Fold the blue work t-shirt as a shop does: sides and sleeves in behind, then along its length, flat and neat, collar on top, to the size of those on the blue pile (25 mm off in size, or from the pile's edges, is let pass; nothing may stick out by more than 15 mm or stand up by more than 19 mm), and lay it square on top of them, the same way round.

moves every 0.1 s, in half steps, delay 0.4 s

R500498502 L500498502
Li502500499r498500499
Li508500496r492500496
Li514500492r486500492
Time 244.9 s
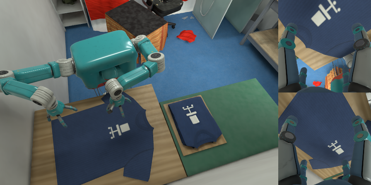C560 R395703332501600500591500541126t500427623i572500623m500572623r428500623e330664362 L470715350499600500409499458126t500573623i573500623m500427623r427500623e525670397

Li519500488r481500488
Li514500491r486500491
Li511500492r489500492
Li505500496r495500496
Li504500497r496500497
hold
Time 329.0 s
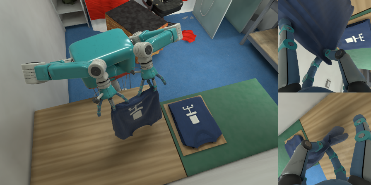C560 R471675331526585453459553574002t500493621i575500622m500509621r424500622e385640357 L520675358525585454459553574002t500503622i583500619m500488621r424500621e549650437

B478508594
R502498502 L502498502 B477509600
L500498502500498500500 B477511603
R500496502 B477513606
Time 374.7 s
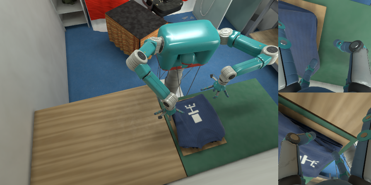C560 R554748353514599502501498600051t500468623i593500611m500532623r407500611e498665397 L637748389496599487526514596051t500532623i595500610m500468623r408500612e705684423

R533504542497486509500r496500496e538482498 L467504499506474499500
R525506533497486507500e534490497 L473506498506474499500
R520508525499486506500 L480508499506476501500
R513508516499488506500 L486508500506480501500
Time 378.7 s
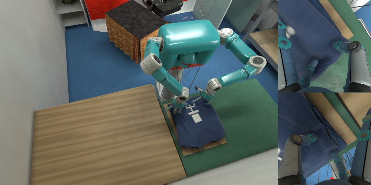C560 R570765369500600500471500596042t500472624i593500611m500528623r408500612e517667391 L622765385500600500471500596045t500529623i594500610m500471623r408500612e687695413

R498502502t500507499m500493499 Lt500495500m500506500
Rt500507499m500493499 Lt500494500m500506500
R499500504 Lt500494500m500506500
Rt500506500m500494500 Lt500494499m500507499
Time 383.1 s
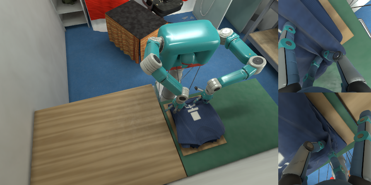C560 R570765370500600500471500596000t500495623i585500618m500508623r417500619e517667391 L622765385500600500471500596000t500501622i576500622m500488622r419500620e687695413

R500470498 L502470498498500498500
R501466496498500498500 L502466498
R501462496496500499500 L501462496496498499500i500500499
R501460496 L501460496
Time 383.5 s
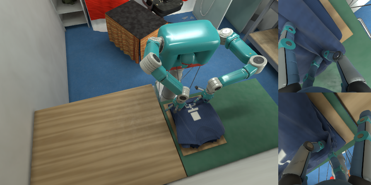C560 R570762369500600500471500596000t500495623i585500618m500508623r417500619e516666392 L622762385500600499471501596000t500501622i576500622m500488622r419500620e687694413

R501460496498500498500 L501460496496500499500
R501462494496500499500 L501462494
R503460491 L501460494496500499500
R503460493496500499500 L503460493496500499500i500500501
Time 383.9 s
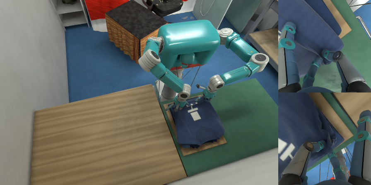C560 R570755368501600497471503596000t500495623i585500618m500508623r417500619e514662394 L623755384501600497470503595000t500501622i575500622m500488622r419500620e688690413

R503462493496500499500 L503462493496500499500
R501462494496500499500 L501462492496500499500
R503462491494500499500 L503462491496500499500i499500500
R504462489494500499500 L502462490494500499500
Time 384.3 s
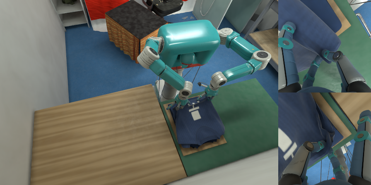C560 R571747366501600495471505595000t500495623i585500618m500508623r417500619e513659396 L623747382502600494471506595000t500501622i576500621m500488622r419500620e688685414

R504462489494500499500 L504462489494500499500
R502462490494500499500 L504462489493500497500
R502462488494500499500 L504462489493500497500
R504462487493500497500e501486510 L502462488494500499500
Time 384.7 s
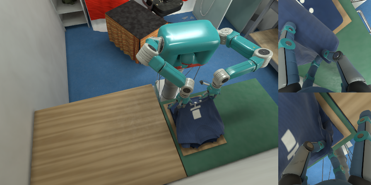C560 R572739364502600491471509595000t500495623i585500618m500508623r417500619e511655398 L624739380502600491471509595000t500501622i575500622m500488623r419500620e688681415

R504462487493500497500e502484512 L504464487494500499500
R504462487493500497500 L504464487491500497500
R504466487494500499500 L504464487491500497500
R504468487494500499500 L504466487493500497500
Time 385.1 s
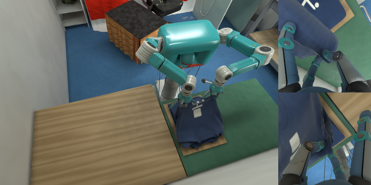C560 R572731361504599487471514595000t500495623i585500618m500508623r417500619e511653400 L625731377504599486471514595000t500501622i575500622m500488623r419500620e688677416

R504470489494500499500 L504472487494498499500
R503474491494500499500 L502476490494500499500
R503480493494500499500 L503478493496500499500
R503484495496500499500 L501482496496500499500
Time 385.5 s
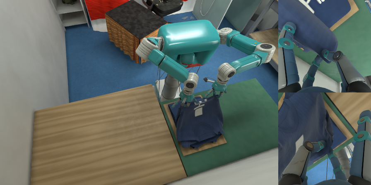C560 R574724357505598482471519594000t500495623i585500618m500508623r417500619e511650402 L626724373505598481471520594000t500501622i575500622m500487623r419500620e687673417

R502488498 L502488498
R500492498 L500492498
R500494500
hold
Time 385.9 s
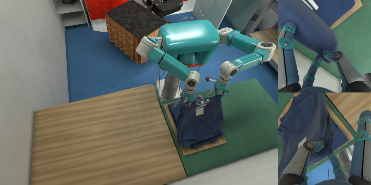C560 R574720355506597478472523593000t500495623i585500618m500508623r417500619e511649404 L627719371506597478471523593000t500501622i575500622m500487623r419500620e687671418

hold
hold
hold
hold
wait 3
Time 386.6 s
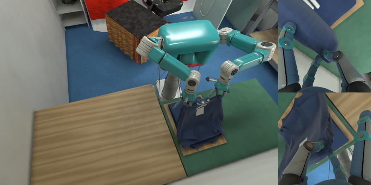C560 R575719354506597477472523593000t500495623i585500618m500508623r417500619e511648404 L627718370507597477471524593000t500501622i575500622m500487623r419500620e686670418

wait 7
R500494502498500498500 L500496502500500498500
R500492502 L500494502
R498488500498500498500 L500490500498500498500
R500486498498500498500 L500484498
R502482498496500499500 L502480498496500499500
R502478498496500499500 L502478498
R501472496496500499500 L501474496496500499500
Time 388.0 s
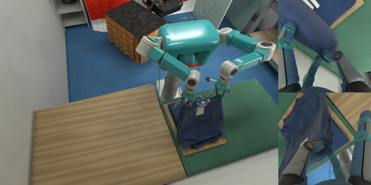C560 R575718354507597477472525593000t500495623i585500618m500508623r417500619e511648404 L627718370507597477472524593000t500501622i575500622m500487623r419500620e686670418

R501470496496500499500 L501470496494500499500
R501466496494500499500 L501466496494500499500
R501462496491500497500 L501464496493500497500
R501460496491500497500 L501462496493500497500e493476509
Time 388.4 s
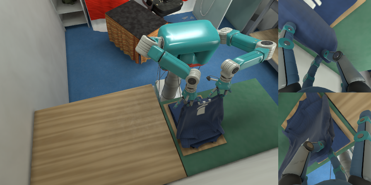C560 R575714353508596474472527592000t500495623i585500618m500508623r417500619e510647405 L627714369508596475472527592000t500501622i575500622m500487623r419500620e686668419

R499460496494500499500 L499460496491500497500
R502460498494500499500 L499458496492500499500
R502460498493500497500 L502460498494500499500
R500460498493500497500 L502460500493500497500
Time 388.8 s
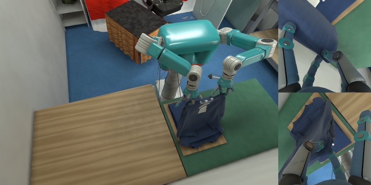C560 R575707351510595469473532591000t500495623i585500618m500508623r417500619e510646407 L628707368510595470472531591000t500500622i575500622m500487623r419500620e685665420

R500460500494500499500 L500462500493500497500
R500462502494500499500 L500462500494500499500
R500464502493500497500 L500462500494500499500
R500462502493500497500 L500462500493500497500
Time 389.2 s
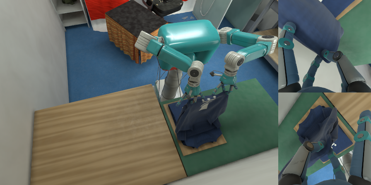C560 R576699350511593465473537589000t500495623i585500618m500508623r417500619e509643409 L628699366511593465473536589000t500500622i575500622m500487623r419500620e683660422

R500462502494500499500 L498462502493500497500
R500464502494500499500e502488514 L499464504494500499500
R500464502494500499500 L500464502494500499500
R501464506496500499500 L503464504496500499500
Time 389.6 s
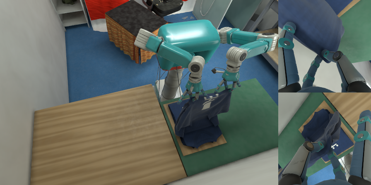C560 R576691350513591461474541587000t500495623i585500618m500508623r417500619e508642411 L628691366512591461473541587000t500500622i575500622m500487623r419500620e682657424

R503464510496500499500 L503464506496500499500
R506464513496502499500 L507464509494502499500
R507466517496504499500 L510466511494504499500
R509466521494504499500 L512468514496504499500
